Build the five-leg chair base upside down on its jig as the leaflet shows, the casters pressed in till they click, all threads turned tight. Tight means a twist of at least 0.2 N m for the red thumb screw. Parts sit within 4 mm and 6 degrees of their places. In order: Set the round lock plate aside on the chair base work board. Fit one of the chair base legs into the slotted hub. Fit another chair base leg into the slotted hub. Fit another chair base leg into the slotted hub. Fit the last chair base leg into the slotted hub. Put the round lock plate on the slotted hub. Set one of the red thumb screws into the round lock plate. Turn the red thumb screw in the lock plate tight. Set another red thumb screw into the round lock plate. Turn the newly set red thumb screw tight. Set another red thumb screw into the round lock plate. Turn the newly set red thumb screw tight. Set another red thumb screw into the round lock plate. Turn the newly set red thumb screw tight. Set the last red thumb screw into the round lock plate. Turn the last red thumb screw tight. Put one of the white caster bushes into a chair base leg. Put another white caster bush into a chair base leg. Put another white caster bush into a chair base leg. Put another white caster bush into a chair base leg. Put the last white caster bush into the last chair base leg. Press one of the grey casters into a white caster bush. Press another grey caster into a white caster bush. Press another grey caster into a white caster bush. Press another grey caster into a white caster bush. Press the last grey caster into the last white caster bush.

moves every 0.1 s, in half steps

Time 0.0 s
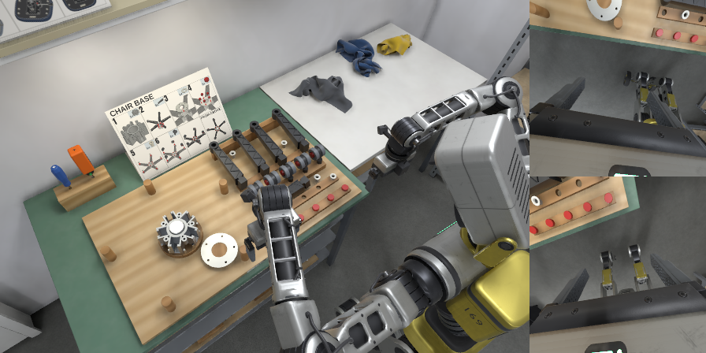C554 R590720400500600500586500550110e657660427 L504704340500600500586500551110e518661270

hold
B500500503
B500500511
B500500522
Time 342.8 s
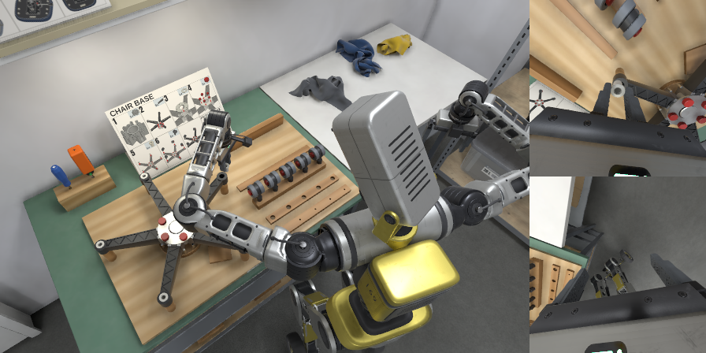C554 R645720435500600500595500470110e696692391 L464740430500600500461500408024e453697360

L474526497
L490518499502498502500
L498510500
L502502500500500500500
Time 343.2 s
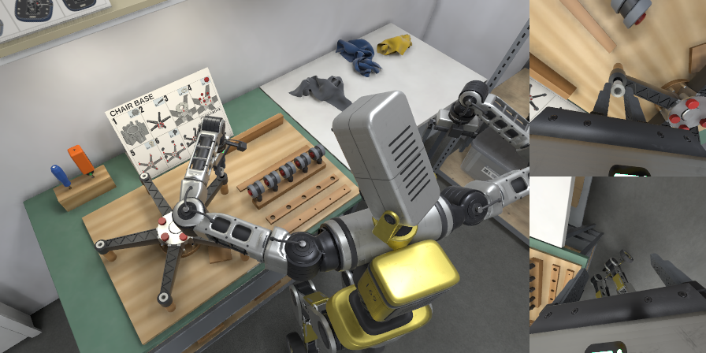C554 R645720435500600500595500470110e696692391 L461745430499600500464500407024e452698358

L502500500
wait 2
L500502500
L500504500
L500508500
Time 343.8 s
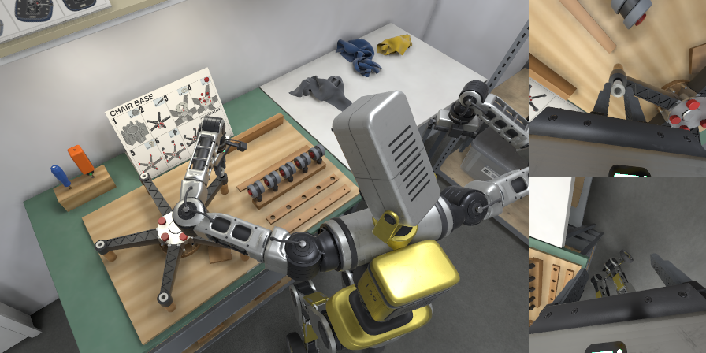C554 R645720435500600500595500470110e696692391 L461745430500600500464500407024e452699359

L500514500
L500520500
L500522500
L500522500
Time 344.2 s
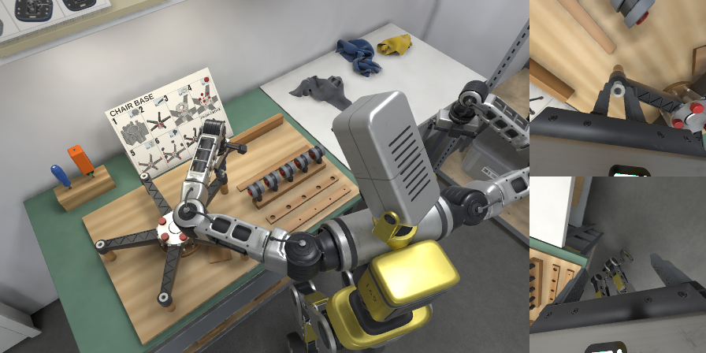C554 R645720435500600500595500470110e696692391 L461748430500600500464500407024e452700358

L500518500
L500512500
L500506500
hold
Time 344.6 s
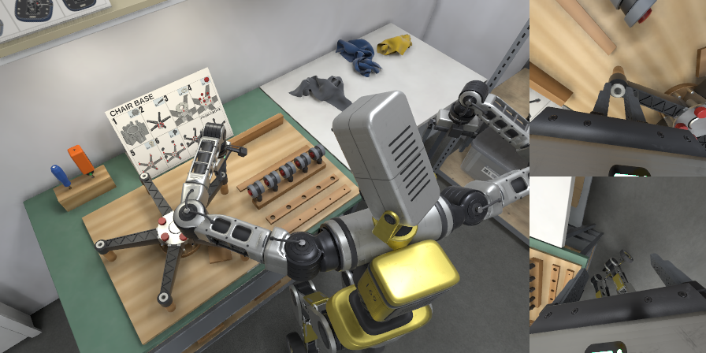C554 R645720435500600500595500470110e696692391 L461752430500600500464500407024e452701358

hold
hold
L500500500500500500515
hold
hold
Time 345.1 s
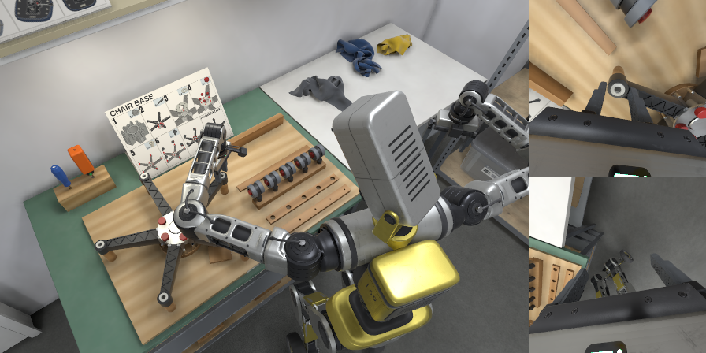C554 R645720435500600500595500470110e696692391 L461752430500600500464500407039e452701358

hold
L500494500
L500486500
L502478498498490500500
L506478497498474500500
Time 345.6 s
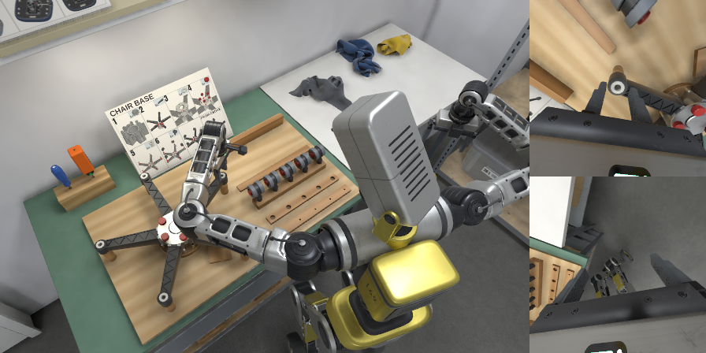C554 R645720435500600500595500470110e696692391 L461749429500600499467499406039e452700359

L512480497498456500500
L517484496496440502500
L519488494494430501500e503492508
L521490492492422501500e505492513
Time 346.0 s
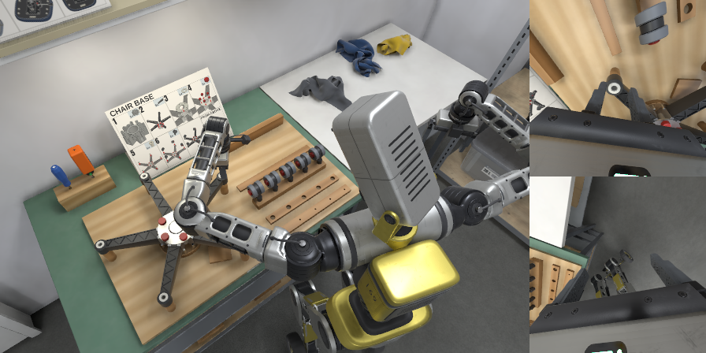C554 R645720435500600500595500470110e696692391 L464745429500600496509496400039e453699360

L521492492494416503500e505496513
L521494492493414505500
L521496492493414505500
L523496493491416505500
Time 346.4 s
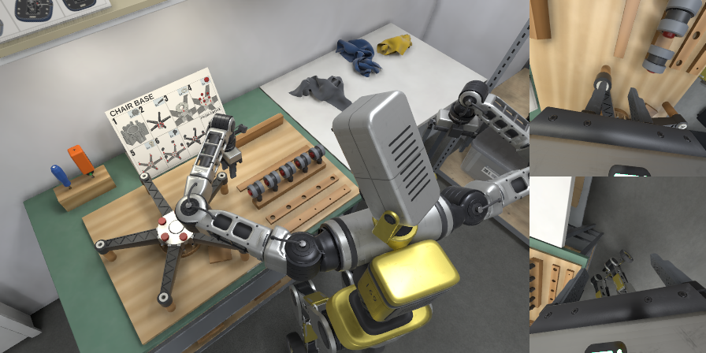C554 R645720435500600500595500470110e696692391 L469744427500600491568493427039e454699362

L523498493491416507526
L521498492491416509500
L521498492493416511500e505496511
L521498494493416511500e503492506
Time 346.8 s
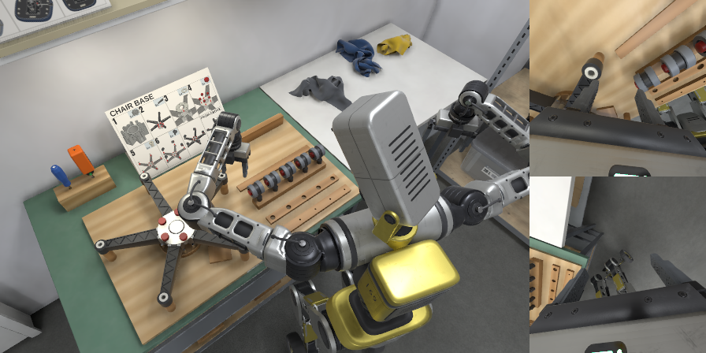C554 R645720435500600500595500470110e696692391 L474743425501599486598496482065e455699364

L521500494493416511500e503482508
L521500492492416513500e503482508
L523500493490416515500
L523500493490416515500e505494509
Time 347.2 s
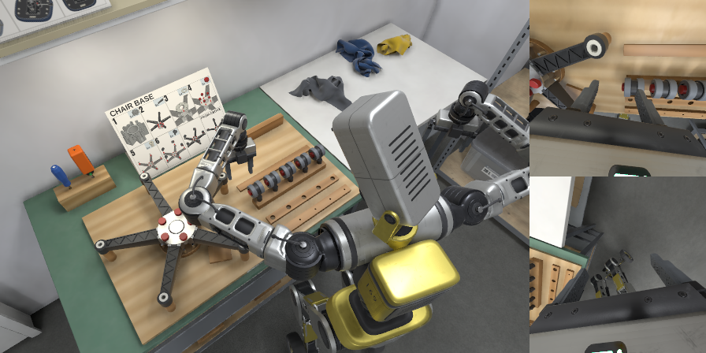C554 R645720435500600500595500470110e696692391 L478743424502598481593506537065e456697366

L521502492492416515500e503484508
L521502492492416517500e503486508
L521502492492418519500e505496509
L523502495492418519500e505498511
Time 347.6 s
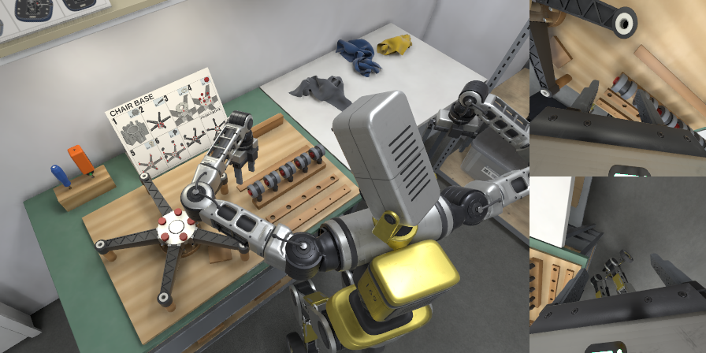C554 R645720435500600500595500470110e696692391 L484744422503597476544521588065e457694368

L523502493490418521500
L521504492489418523500
L519506494492424521500
Re498500500 L519506494492434519500e505482507
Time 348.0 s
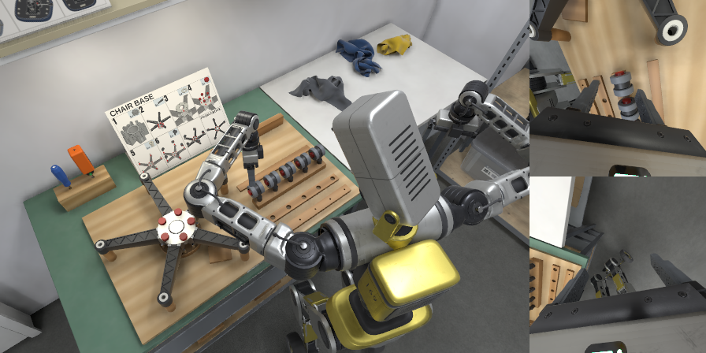C554 R645720435500600500595500470110e696691391 L488745420503595470482530594065e458695370

L515506496494444515500e504478504
L510506497494456513500
L508506497495470509500
L504506498497482506500
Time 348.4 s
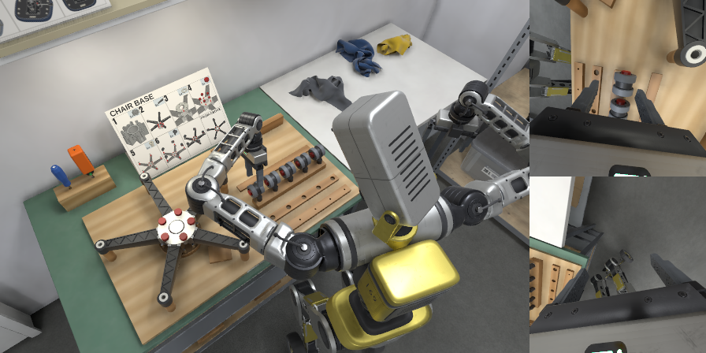C554 R645720435500600500595500470110e696692391 L491746420504594467449530580065e459692372

L502506498500490504500
hold
hold
hold
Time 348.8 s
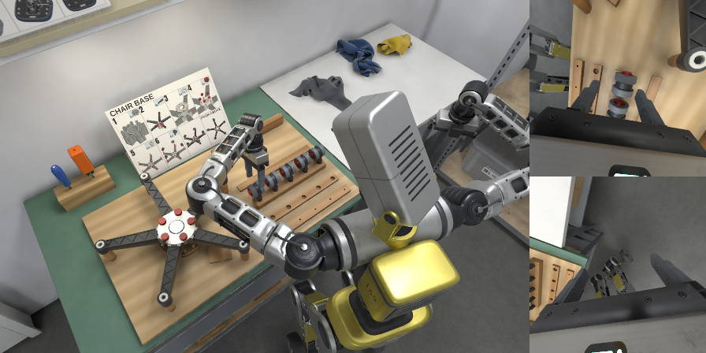C554 R645720435500600500595500470110e696692391 L491747419504594467444529578065e459692372

L500508500
L500516500
L502530498
L502542500
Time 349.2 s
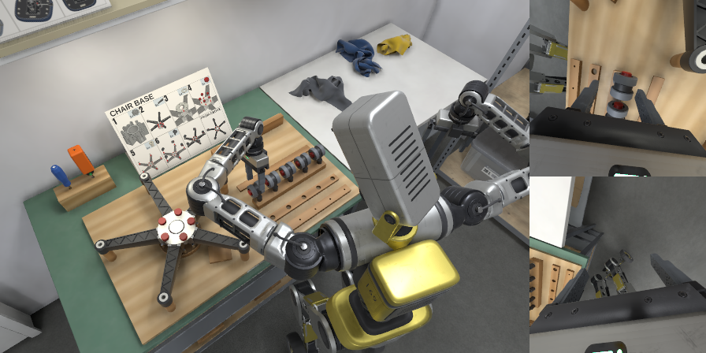C554 R645720435500600500595500470110e696692391 L492752419504594467445529578065e459694372

L500548500
L500546500
L500536500
L500524500
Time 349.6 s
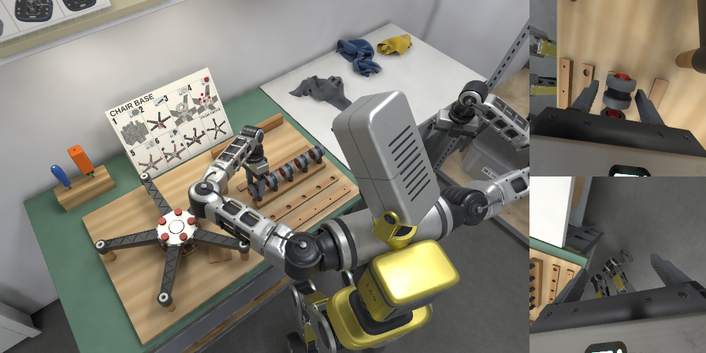C554 R645720435500600500595500470110e696692391 L492761419504594467445529578065e460698372

L500514500
L500508500
hold
hold
